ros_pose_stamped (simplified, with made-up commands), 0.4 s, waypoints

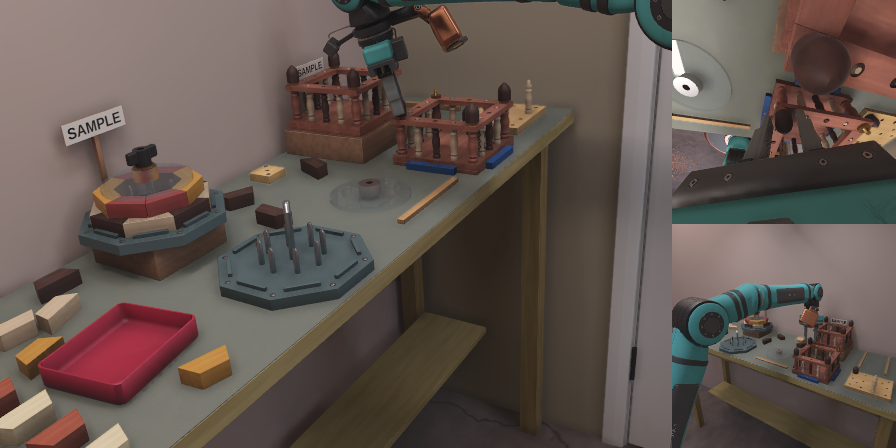R 827 75 970, -18 -17 -97, 70 -71 0, 33. Camera -127 950 1324, 73 -55 -41, -63 -77 -9
pose: {position: {x: 0.8267, y: 0.0755, z: 0.9703}, orientation: {x: 0.918, y: 0.376, z: -0.115, w: 0.046}}
gripper: {position: 0.0327}

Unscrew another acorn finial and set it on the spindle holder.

pose: {position: {x: 0.8248, y: 0.0756, z: 0.9701}, orientation: {x: 0.791, y: 0.599, z: -0.098, w: 0.072}}
gripper: {position: 0.0040}
